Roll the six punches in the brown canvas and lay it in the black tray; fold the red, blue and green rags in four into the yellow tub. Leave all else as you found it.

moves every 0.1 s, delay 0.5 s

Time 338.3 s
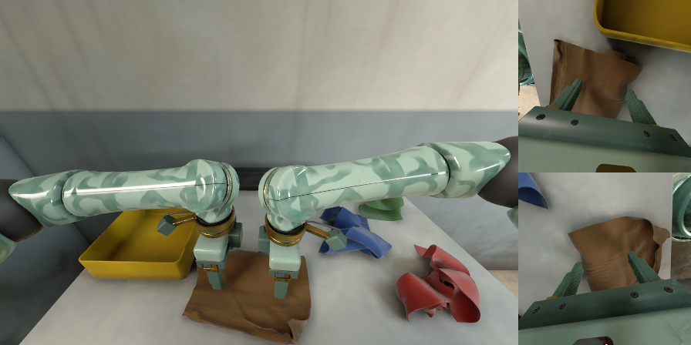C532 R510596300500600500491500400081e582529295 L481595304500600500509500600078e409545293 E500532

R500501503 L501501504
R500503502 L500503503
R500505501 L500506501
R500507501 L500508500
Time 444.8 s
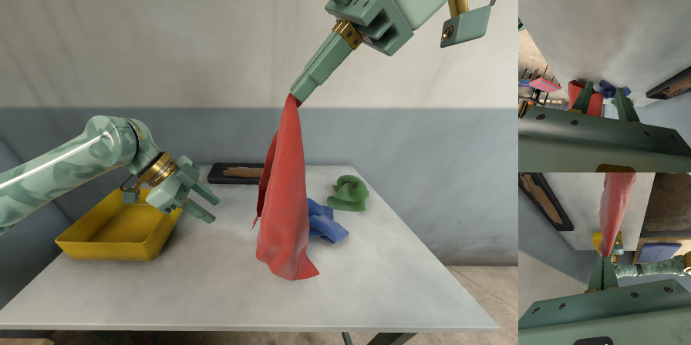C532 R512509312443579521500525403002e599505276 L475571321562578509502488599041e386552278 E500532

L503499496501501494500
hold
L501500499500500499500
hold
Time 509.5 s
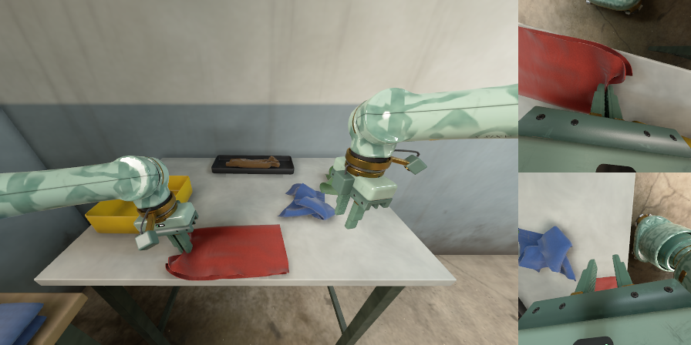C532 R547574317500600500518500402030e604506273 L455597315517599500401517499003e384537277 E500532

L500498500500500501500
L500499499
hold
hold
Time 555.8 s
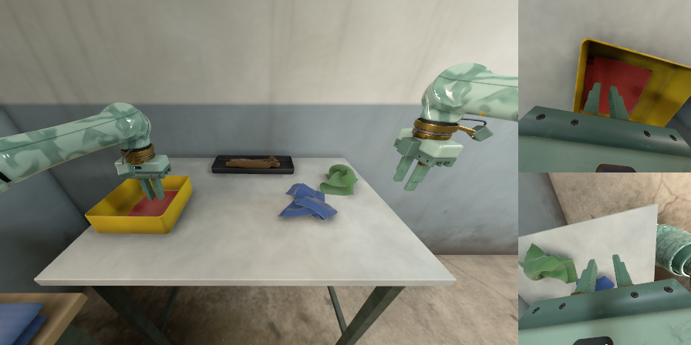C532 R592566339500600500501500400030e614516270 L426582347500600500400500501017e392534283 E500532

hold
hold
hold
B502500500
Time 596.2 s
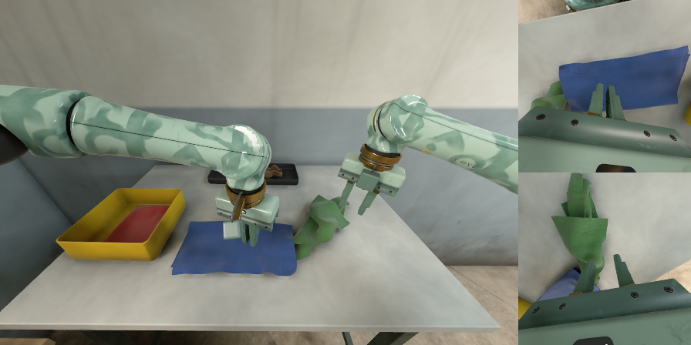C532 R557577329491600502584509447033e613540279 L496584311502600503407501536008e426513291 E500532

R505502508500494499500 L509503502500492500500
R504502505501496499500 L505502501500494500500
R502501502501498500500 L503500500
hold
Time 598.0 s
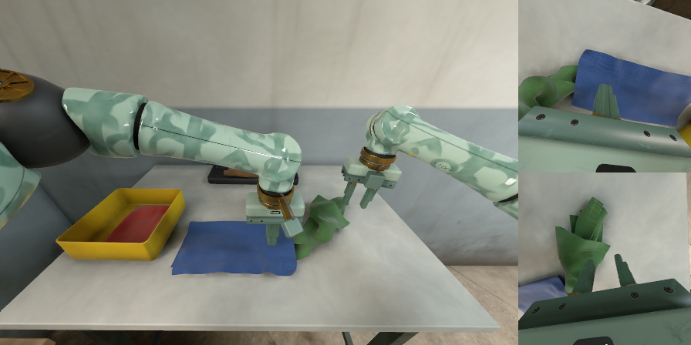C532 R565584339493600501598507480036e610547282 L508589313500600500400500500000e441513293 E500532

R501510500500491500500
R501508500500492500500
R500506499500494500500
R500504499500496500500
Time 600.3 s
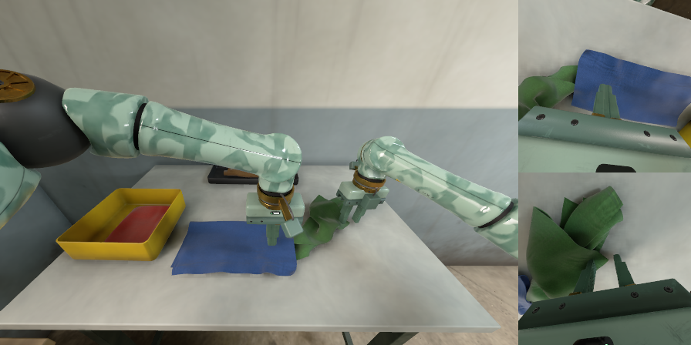C532 R566600339493600499599507514033e610559280 L508589313500600500400500500000e441513293 E500532

R498502499500500500496
R497502499
R497502499500500500493
R496501499
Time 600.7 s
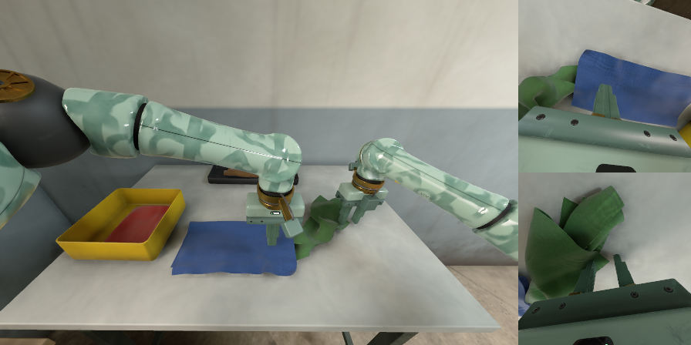C532 R566601339493600499599507514033e609559280 L508589313500600500400500500000e441513293 E500532

R497501499500500500497
hold
R498502499500500500497
R497501499
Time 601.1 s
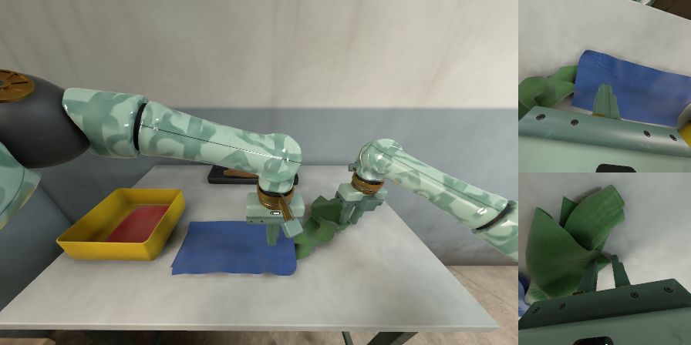C532 R566601339494600499599507514025e609559281 L508589313500600500400500500000e441513293 E500532

R497501499500500500496
hold
R498502499500500500497
R497502499
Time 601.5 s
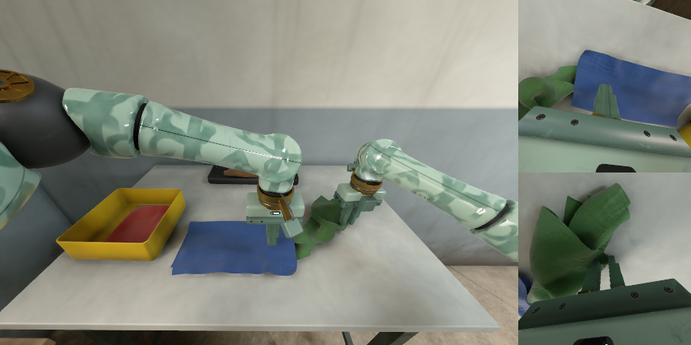C532 R564601339493600500599507514015e609559281 L508589313500600500400500500000e441513293 E500532

R497501499
R497501499
R497501499
hold
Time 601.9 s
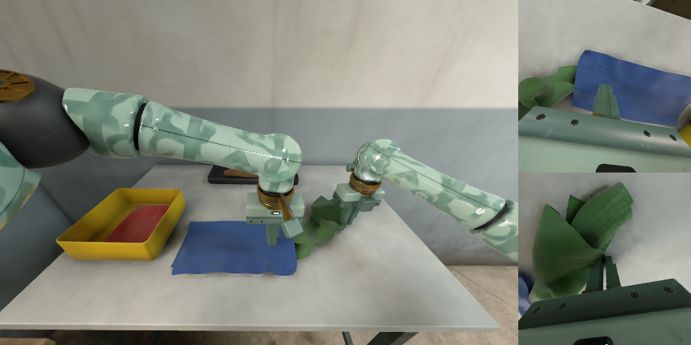C532 R564601339493600500599507514007e609560281 L508589313500600500400500500000e441513293 E500532

hold
hold
R499502500
hold
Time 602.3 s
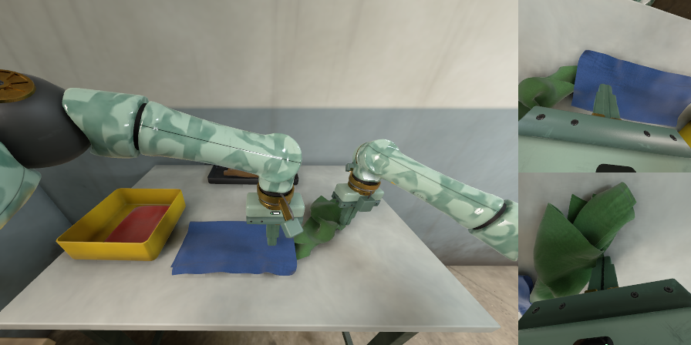C532 R563601339493600500599507513002e609560281 L508589313500600500400500500000e441513293 E500532

hold
L500502500
L500505499
L501510499
L502513499
L502515499
L501514499
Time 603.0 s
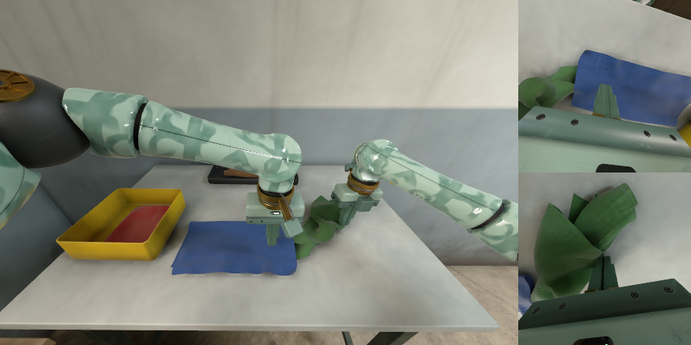C532 R562601339493600500599507514002e608560281 L508589313500600500400500500000e441513293 E500532

L501511499
L501507499
hold
hold
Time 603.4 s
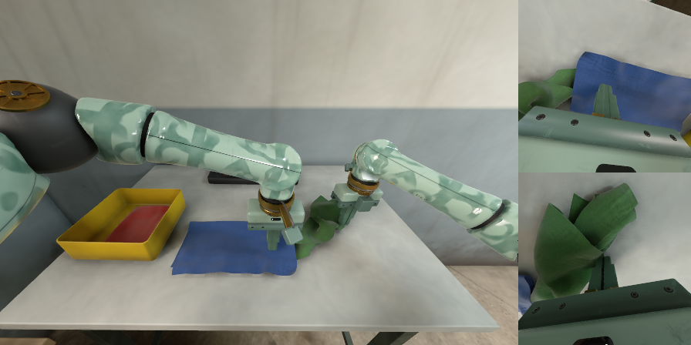C532 R562601339493600500599507514002e608560281 L508594313500600500400500500000e442515294 E500532

hold
L500501500
L500504500
L500507500
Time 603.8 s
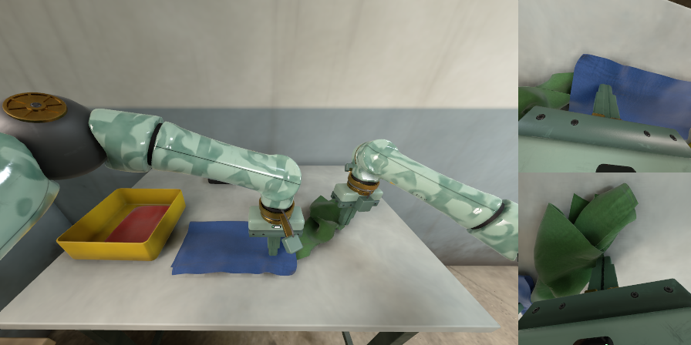C532 R562601339493600500599507514002e608560281 L508598313500600500400500500000e443518295 E500532

L500507500
L500506500
L500506500
L499508500
L499508500500500500500
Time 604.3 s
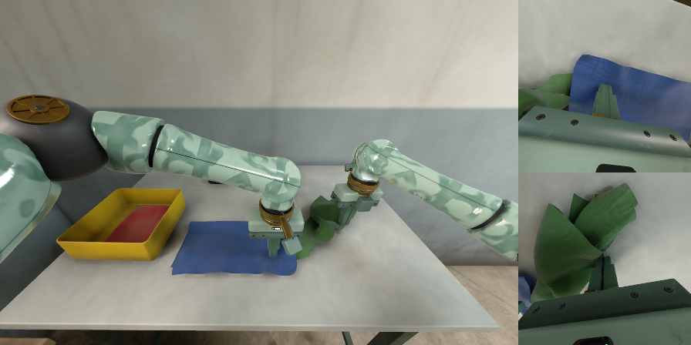C532 R562601339493600500599507514002e608560281 L508599313500600500400500500000e443519295 E500532

hold
hold
hold
L500509500
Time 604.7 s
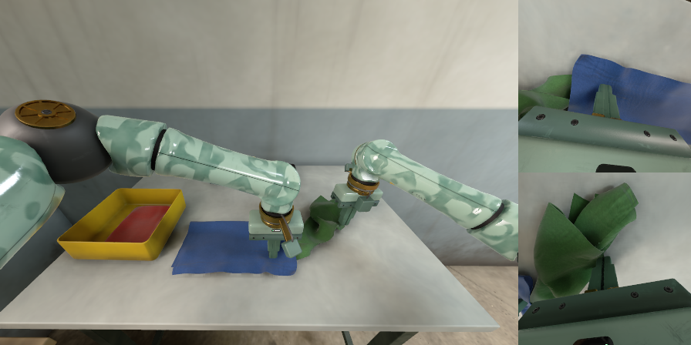C532 R562601339493600500599507514002e608560282 L509601313500600500400500500000e443520296 E500532

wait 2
R501499500499501499500
R502496498499503498500
R503491496499505497500
R504487494500506497500 L499508500
R505486494500508497500
R506487492499510497500
R506490491499510499500
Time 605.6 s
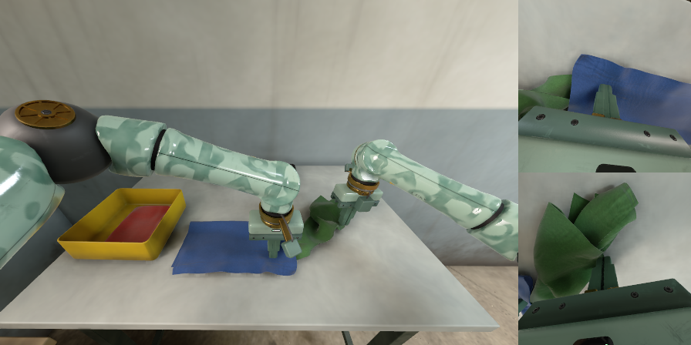C532 R562601339493600500599507513002e608559282 L509601313500600500400500500000e443520296 E500532

R505495490499510501500
R504498491499511502500
R503499491498511502500
R504500491498510502500
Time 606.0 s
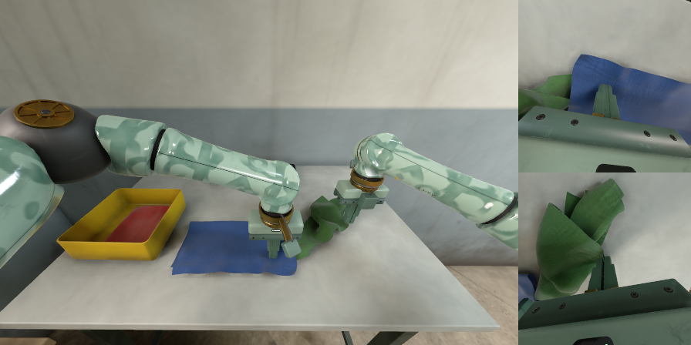C532 R564596337498600500600502504002e610555281 L509601313500600500400500500000e443520296 E500532

R504500490499511502500
R504500490499511502500
R504500490499511502500
R504500490499511502500
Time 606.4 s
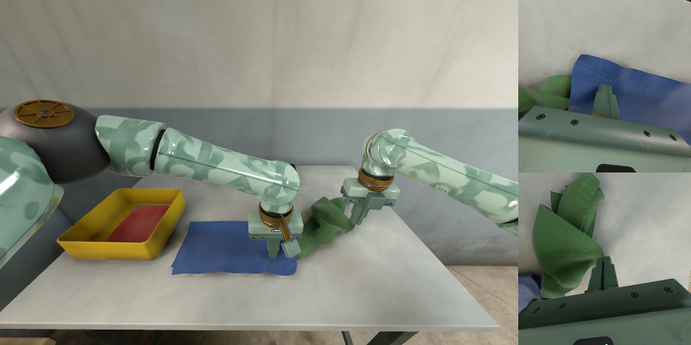C532 R566593332498600499599502488002e613552279 L509601313500600500400500500000e443520296 E500532

R504500491499510502500
R504500491499510502500
R504500491499511502500
R504500491499511502500
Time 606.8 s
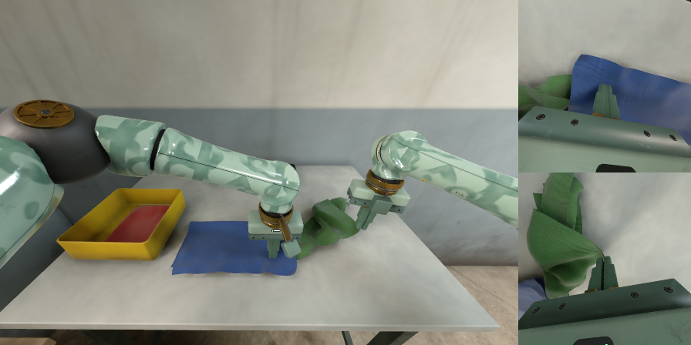C532 R568593328495600498596505472002e617551275 L509601313500600500400500500000e443520296 E500532

R504500490499511502500
R504500490499510502500
R504500491499510502500
R504501491498511502500
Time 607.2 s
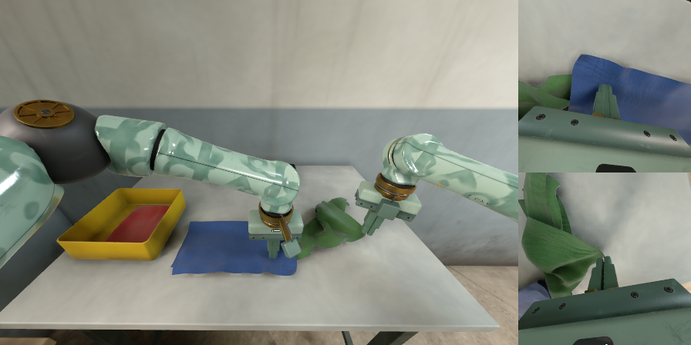C532 R570593324491600498590507457002e621550271 L509601313500600500400500500000e443520296 E500532

R504501491498511502500
R503501492498511502500
R503501492498510502500
R503501492498510502500
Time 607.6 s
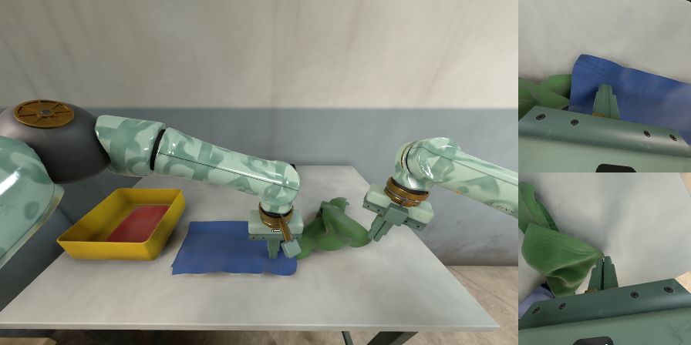C532 R571593319488599499582509443002e624550266 L509601313500600500400500500000e443520296 E500532

R503502492498510502500
R503502493497511502500
R502501493497511502500
R502501492498511502500
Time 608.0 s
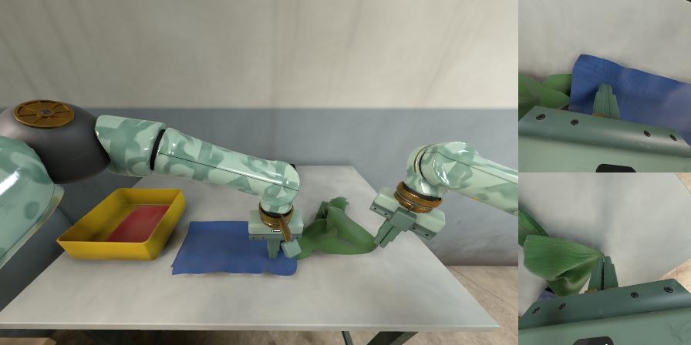C532 R573593315486599499571510430002e627549262 L509601313500600500400500500000e443520296 E500532

R503501492498510502500
R503501493498510502500
R502502493498510502500
R503502493497511502500 L500509500
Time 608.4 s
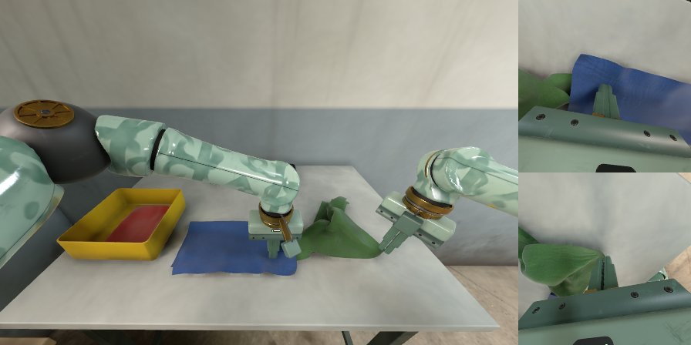C532 R574594312482598498559509420002e630549258 L509601313500600500400500500000e443520296 E500532

R503501492497511502500
R503501492498510502500
R503502493498510502500
R502502494498510501500
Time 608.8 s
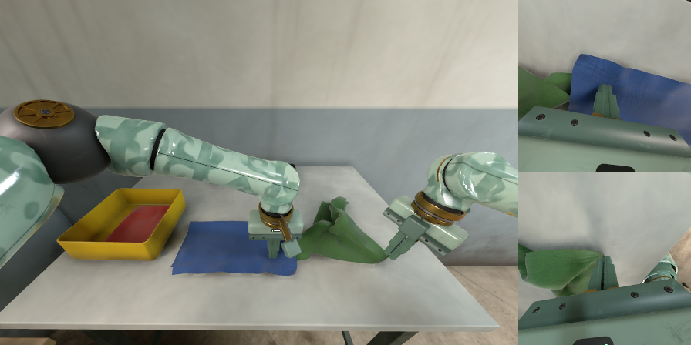C532 R575594308479598499545508411002e632549253 L509601313500600500400500500000e443520296 E500532

R502501495498508501500
R502501496498506501500
R501501498499504501500
hold
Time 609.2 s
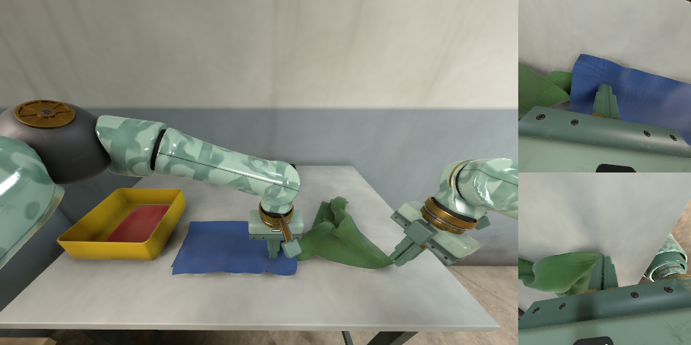C532 R576595305477597499530506405002e634548249 L509601313500600500400500500000e443520296 E500532

R501500500
hold
hold
hold
